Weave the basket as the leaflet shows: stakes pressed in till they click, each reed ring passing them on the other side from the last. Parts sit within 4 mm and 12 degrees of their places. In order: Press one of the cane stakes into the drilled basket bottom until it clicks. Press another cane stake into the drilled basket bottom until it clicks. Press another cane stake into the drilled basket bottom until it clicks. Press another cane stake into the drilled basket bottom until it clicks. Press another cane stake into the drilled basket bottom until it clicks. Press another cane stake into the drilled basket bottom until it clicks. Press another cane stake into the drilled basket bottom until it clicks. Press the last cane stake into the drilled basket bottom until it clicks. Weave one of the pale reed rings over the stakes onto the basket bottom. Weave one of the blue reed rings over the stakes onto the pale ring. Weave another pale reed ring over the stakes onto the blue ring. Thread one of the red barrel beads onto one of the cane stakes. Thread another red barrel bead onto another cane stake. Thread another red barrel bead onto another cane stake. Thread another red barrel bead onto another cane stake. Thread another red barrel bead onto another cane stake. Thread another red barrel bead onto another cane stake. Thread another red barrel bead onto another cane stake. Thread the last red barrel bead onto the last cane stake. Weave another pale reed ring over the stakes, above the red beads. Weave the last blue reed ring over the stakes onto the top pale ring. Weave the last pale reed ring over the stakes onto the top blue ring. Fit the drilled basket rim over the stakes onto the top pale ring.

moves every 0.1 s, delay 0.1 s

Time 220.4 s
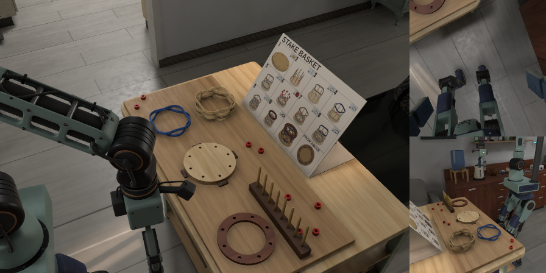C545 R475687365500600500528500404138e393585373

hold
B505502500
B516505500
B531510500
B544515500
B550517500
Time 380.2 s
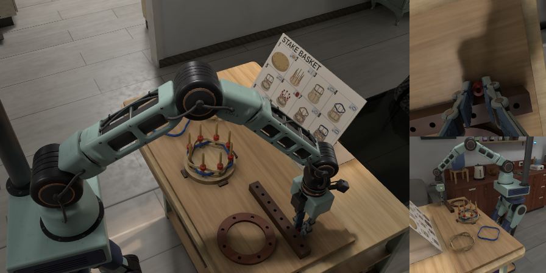C545 R570751415500600500546500411018e499629415

hold
R500487500
R498474501
R486467509
R473470519
R466475526
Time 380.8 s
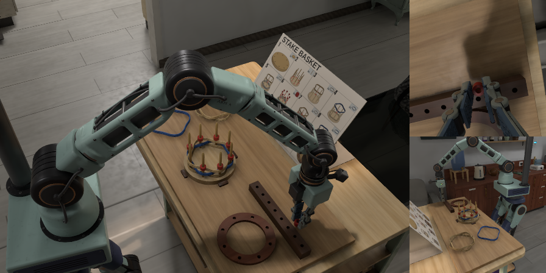C545 R566741418501600500545500411018e494622415

R462480528
R461482529
R460482530
R461483529
R460483529499499502500
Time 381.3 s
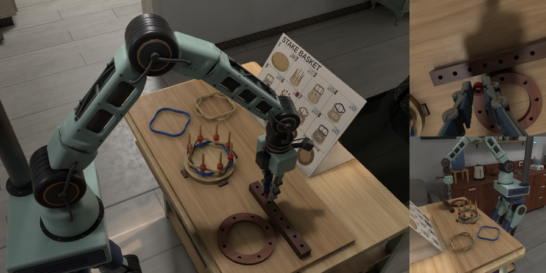C545 R545730433501600500545500411018e477607421

R460482529
R460482530500500501500
R461482529
R461483529
R460485529
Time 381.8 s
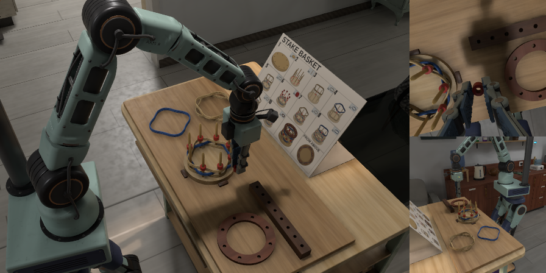C545 R524720449501600500546500411018e460597423

R460488529
R460493530
R459498530
R462501528
R468503523
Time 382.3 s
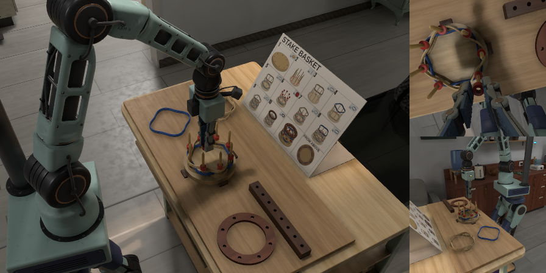C545 R502716466501600500546500411018e447592423

R477504517
R486505511500500501500
R493503505
R498501502
hold
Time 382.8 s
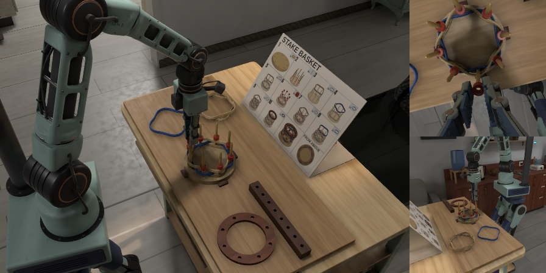C545 R493718472500600500546500411018e444592425

hold
R500504500
R499508500
R499510500
R500510500
R500511500
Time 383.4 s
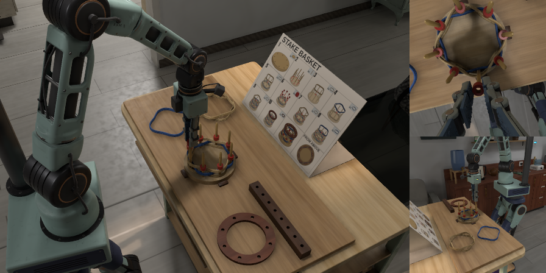C545 R493720473500600500546500411018e445592426

R500514500
R500521500
R500528500
R501527500
R500523500
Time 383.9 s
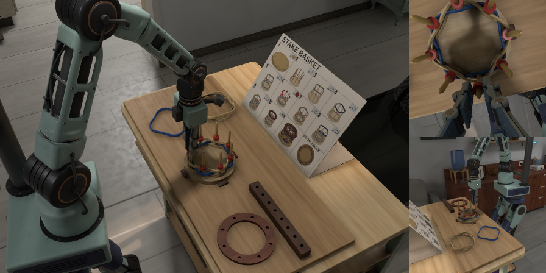C545 R493730472500600500546500411018e450595432

R500516500
R500510500
R500505500
hold
hold
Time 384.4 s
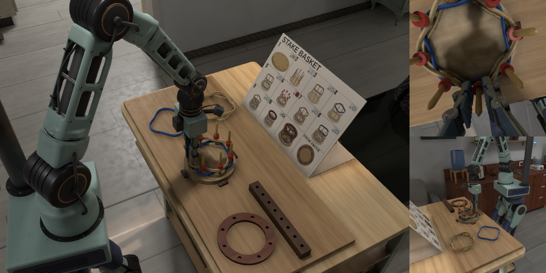C545 R493738472500600500546500411018e453598435

hold
R500500500
hold
hold
hold
R500501500500500500511
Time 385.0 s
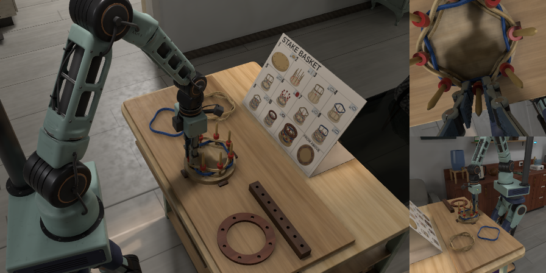C545 R493738472500600500546500411018e453598435

hold
hold
hold
hold
hold
R501487500
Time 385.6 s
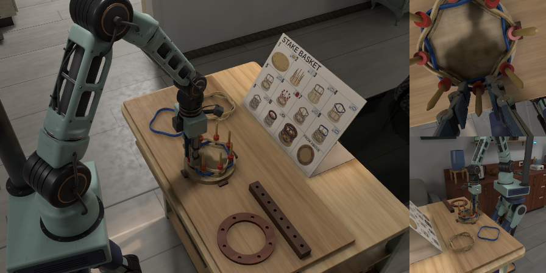C545 R493738472500600500546500411029e453598435

R501472500
R500458500
R501453503500500500493
R506464519
R513479537
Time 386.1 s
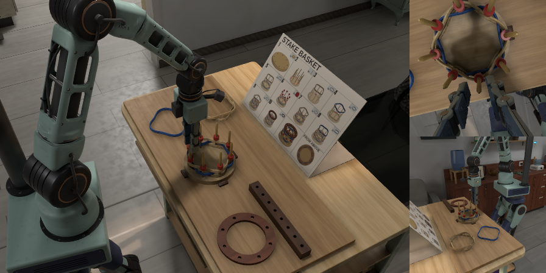C545 R493722473500600501546501411026e446593427

R517492549499501501500
R517498552
R517502552500501500500
R517505551
R517514548
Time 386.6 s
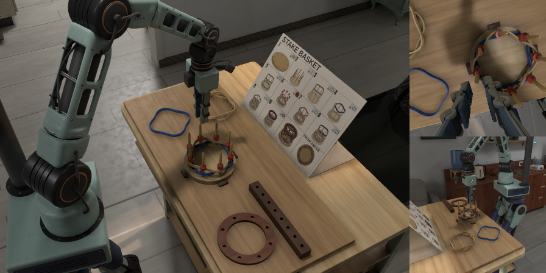C545 R502716497500600499544500410022e453601440

R515524545501501500500
R514533541
R514537538501501499500
R513536535
R512532532502501499500
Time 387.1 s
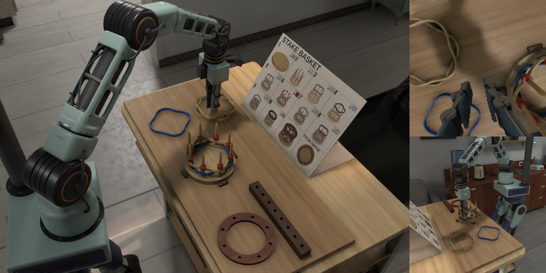C545 R510730521499600499543499410022e463620459

R509525525
R506518517
R503509509
hold
hold
